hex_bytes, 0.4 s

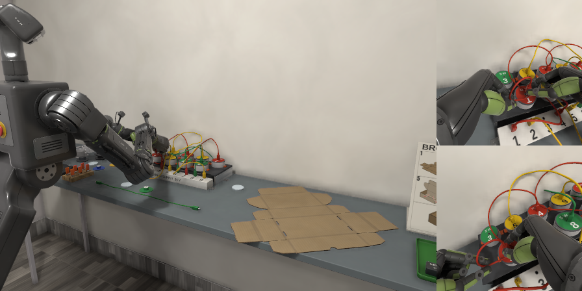R -304 427 1533, -39 64 66, 91 14 40, 1, tips 12 34 125, 16 55 126, 7 45 63, -10 43 56, -22 42 51. L -368 431 1550, 59 74 -33, -50 1 -87, 0, tips 15 -38 125, 16 -53 126, 6 -45 62, -11 -43 56, -22 -42 51. Base. Camera 1339, 0 26 97, 100 0 0

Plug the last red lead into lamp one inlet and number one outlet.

7F582182A800800800FED800800800800800800800800800800800800800800800800800800800800800FFF800800800800800800800800800800800800800800800800800800
